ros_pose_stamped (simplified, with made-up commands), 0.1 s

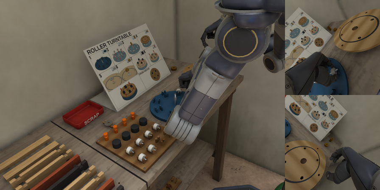R 442 -351 952, 0 0 -100, 98 22 0, 40, tips 15 20 124, 24 74 125, 6 74 125, -10 40 66, -21 39 60. L 376 -63 842, 1 2 -100, -94 33 0, 10, tips 14 -28 124, 15 -64 126, 7 -44 68, -10 -42 59, -22 -40 54. Base. Camera -106 714 1413, 61 -59 -53, -74 -67 -9
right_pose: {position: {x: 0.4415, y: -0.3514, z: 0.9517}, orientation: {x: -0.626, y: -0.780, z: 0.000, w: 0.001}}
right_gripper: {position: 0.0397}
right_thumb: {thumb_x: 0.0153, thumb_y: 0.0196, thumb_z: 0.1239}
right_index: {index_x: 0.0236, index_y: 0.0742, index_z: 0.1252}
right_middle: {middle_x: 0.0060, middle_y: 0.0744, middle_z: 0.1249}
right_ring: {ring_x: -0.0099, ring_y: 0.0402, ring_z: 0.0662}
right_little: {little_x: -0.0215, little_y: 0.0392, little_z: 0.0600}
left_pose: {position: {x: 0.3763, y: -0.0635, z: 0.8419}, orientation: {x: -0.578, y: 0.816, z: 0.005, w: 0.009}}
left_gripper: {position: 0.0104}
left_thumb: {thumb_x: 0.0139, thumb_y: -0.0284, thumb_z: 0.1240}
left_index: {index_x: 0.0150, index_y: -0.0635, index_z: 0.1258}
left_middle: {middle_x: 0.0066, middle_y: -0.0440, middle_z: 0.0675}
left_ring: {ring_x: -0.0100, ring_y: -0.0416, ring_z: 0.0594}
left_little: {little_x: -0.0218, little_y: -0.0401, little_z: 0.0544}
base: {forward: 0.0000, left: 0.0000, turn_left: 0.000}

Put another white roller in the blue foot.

right_pose: {position: {x: 0.4416, y: -0.3515, z: 0.9517}, orientation: {x: -0.626, y: -0.780, z: 0.000, w: 0.000}}
right_gripper: {position: 0.0401}
right_thumb: {thumb_x: 0.0147, thumb_y: 0.0189, thumb_z: 0.1237}
right_index: {index_x: 0.0243, index_y: 0.0744, index_z: 0.1252}
right_middle: {middle_x: 0.0060, middle_y: 0.0743, middle_z: 0.1249}
right_ring: {ring_x: -0.0100, ring_y: 0.0410, ring_z: 0.0662}
right_little: {little_x: -0.0212, little_y: 0.0392, little_z: 0.0601}
left_pose: {position: {x: 0.3767, y: -0.0634, z: 0.8344}, orientation: {x: -0.578, y: 0.816, z: 0.005, w: 0.010}}
left_gripper: {position: 0.0000}
left_thumb: {thumb_x: 0.0159, thumb_y: -0.0334, thumb_z: 0.1230}
left_index: {index_x: 0.0155, index_y: -0.0580, index_z: 0.1245}
left_middle: {middle_x: 0.0065, middle_y: -0.0439, middle_z: 0.0682}
left_ring: {ring_x: -0.0101, ring_y: -0.0417, ring_z: 0.0592}
left_little: {little_x: -0.0212, little_y: -0.0400, little_z: 0.0553}
base: {forward: 0.0001, left: 0.0000, turn_left: 0.000}
